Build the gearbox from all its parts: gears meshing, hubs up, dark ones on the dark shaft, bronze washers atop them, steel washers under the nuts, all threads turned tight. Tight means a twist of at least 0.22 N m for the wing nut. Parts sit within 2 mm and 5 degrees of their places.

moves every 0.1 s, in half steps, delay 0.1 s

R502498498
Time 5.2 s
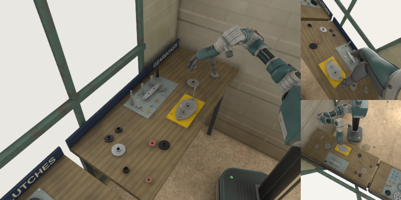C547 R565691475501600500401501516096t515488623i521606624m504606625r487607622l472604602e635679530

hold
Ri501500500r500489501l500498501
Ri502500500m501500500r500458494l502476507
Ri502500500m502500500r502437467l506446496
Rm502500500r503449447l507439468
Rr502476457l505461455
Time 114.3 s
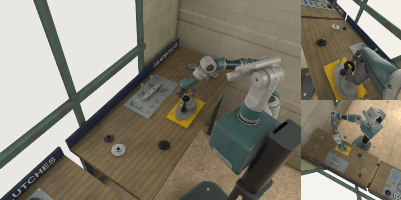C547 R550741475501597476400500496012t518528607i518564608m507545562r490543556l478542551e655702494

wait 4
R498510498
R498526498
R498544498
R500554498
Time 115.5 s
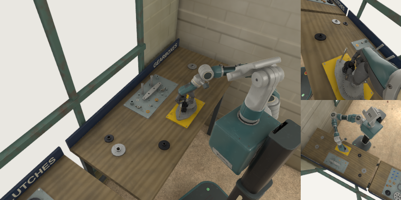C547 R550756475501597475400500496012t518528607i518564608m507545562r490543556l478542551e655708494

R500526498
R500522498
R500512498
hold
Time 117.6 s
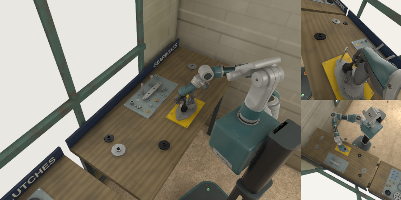C547 R550753475501597476400500497023t517520606i517573608m507544574r490541565l479539559e655706494

R458434469500498500500
R433458450e426484523
R413480436r500499500
R407498433500498500500
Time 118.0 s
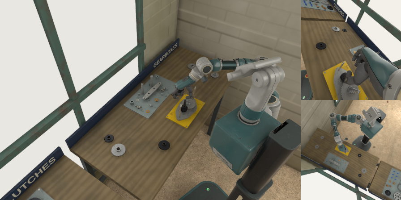C547 R543739470501597476400500496023t517521606i517573608m507544574r490541566l479539560e647702497

R407508433
R409514433500498500500
R409518433
R409522433500498502500e394510487
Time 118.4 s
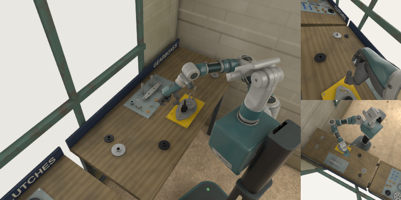C547 R524740457502597475400501494023t517521606i517573608m507544574r490540566l479539560e624703500

R409524433500498502500e397510481
R411526432e396512473
R411528434500498500500e401516468
R411530434
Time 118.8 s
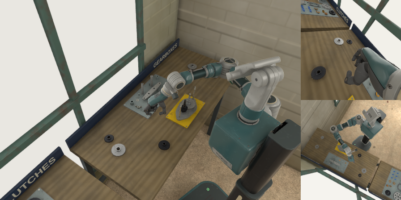C547 R506745444502597475400501493023t517521606i517573608m507544574r490540566l479539560e602705496

R411532436
R413534434500498502500
R413534436
R413536436e418518438
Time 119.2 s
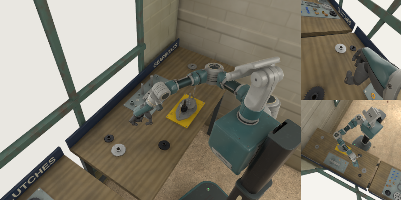C547 R488751432503597475400501491023t517521606i517573608m507544574r490540566l479539560e583709487

R413538436502500502500e419512431
R414542438502498502500e424516425
R420544443e432520422
R431544450e442522425
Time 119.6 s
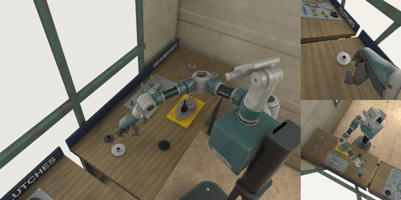C547 R471759419503597476400501490023t517521606i517573608m507544574r490540566l479539560e566712474

R451540464500500502500
R473534479
R491522495
hold
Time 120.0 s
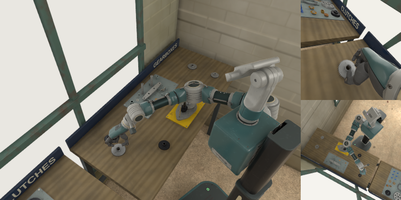C547 R460767411503597476401501489023t517521606i517573608m507544574r490540566l479539560e558716462

hold
hold
hold
hold
hold
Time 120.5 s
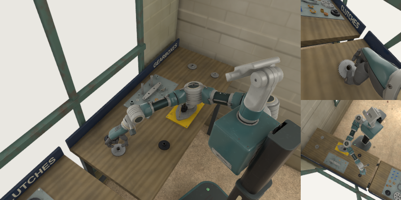C547 R459768412503597476401500490023t517521606i517573608m507544574r490540566l479539560e558716461

hold
R504498501
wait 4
R502500498
hold
hold
R502514498
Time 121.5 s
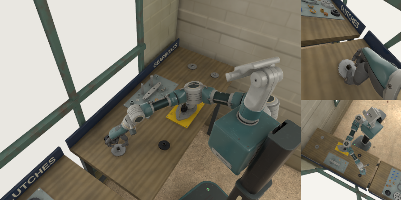C547 R460768412503597476401500490023t517521606i517573608m507544574r490540566l479539560e558717462

R501528496
R502534498
R502528498
R502516500
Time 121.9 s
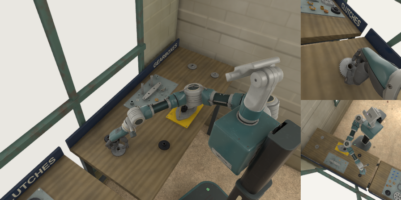C547 R460773412503597476401500490023t517521606i517573608m507544574r490540566l479539560e558719460

hold
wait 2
Rt500505500i500495500
hold
Ri501495500
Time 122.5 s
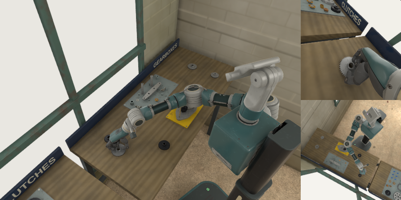C547 R460775411502597476401500490022t517521606i517572608m507544574r490540566l479539560e558720460

Ri501495500
Ri501495500
Rt500502500i500495500
Rt501503500i499500500
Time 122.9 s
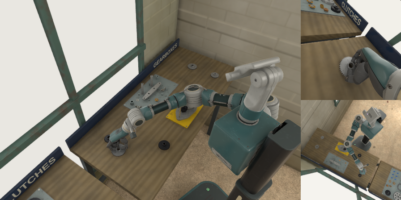C547 R460775411502597476401500490014t517526606i518566608m507544574r490540566l479539560e558720460

Rt500501499i500498499
Rt501506498i502493497m500500498r500500498l500500498
Rt501510496i502488494m500500497r500500497l501500497
Rt501511496i502488494m500500497r500500497
Rt501513495i502487494m500500497r500500497l501501497
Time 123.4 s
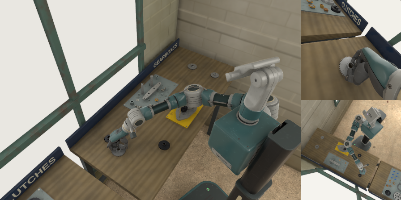C547 R460775412502597476401500490012t517527606i518564608m507544572r490540564l479539558e558720460

Rm500500497r500500497
Rt501512495m500500497r500500497l500500498
Rm500500497r500500497l500500498
hold
